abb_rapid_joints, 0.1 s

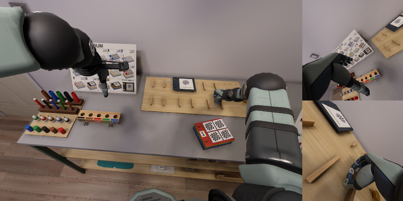R joints 103 31 -24 64 -28 5 -9, 568 -522 806, 6 -1 -100, 98 -21 6, 9, tips 14 24 90, 15 54 91, 5 37 62, -8 34 55. L joints 158 13 53 110 53 -19 3, 475 61 1153, 0 0 -100, -100 0 0, 81, tips 13 10 103, 18 -89 104, 3 -89 105, -11 -90 102. Torso joints 729. Base. Camera 128 -17 1457, 62 -13 -77, -21 -98 0
T_ROB_R: MoveAbsJ [102.5,31.2,-23.6,64.2,-27.7,4.7,-9.0], vmax, fine, tool0;
T_ROB_R: g_MoveTo 8.6;
T_ROB_R: Set_thumb [14.0,24.2,90.0];
T_ROB_R: Set_index [14.9,54.1,91.4];
T_ROB_R: Set_middle [5.3,36.6,62.1];
T_ROB_R: Set_ring [-8.3,34.0,55.2];
T_ROB_L: MoveAbsJ [157.8,12.9,53.1,109.6,53.2,-19.1,3.1], vmax, fine, tool0;
T_ROB_L: g_MoveTo 80.6;
T_ROB_L: Set_thumb [12.6,10.3,103.3];
T_ROB_L: Set_index [17.8,-89.0,104.3];
T_ROB_L: Set_middle [3.4,-89.5,105.3];
T_ROB_L: Set_ring [-10.6,-90.1,102.1];
Set_torso [729.1];
Set_base [0.0,0.0,0.0];

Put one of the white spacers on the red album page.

T_ROB_R: MoveAbsJ [102.2,31.3,-23.5,64.0,-27.7,4.8,-9.0], vmax, fine, tool0;
T_ROB_R: g_MoveTo 6.9;
T_ROB_R: Set_thumb [14.5,24.6,90.0];
T_ROB_R: Set_index [14.6,50.8,91.4];
T_ROB_R: Set_middle [5.4,36.7,63.0];
T_ROB_R: Set_ring [-8.5,33.7,55.9];
T_ROB_L: MoveAbsJ [157.8,12.8,53.1,109.5,53.2,-19.2,3.0], vmax, fine, tool0;
